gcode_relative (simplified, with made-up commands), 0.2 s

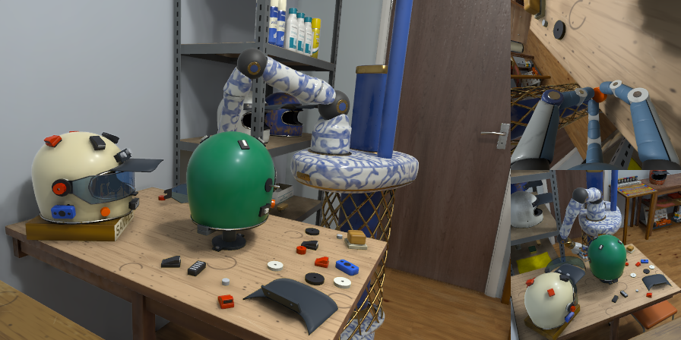R 305 -84 41, -25 62 -74, 28 -69 -67, 16, tips 0 -11 142, 18 5 146, -17 5 146. Base. Camera 1078 852 429, -61 -77 -21, -79 61 5

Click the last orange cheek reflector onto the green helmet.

G91 G1 X1.2 Y-4.9 Z4.8 A0.0 B0.0 C0.0 S1.0
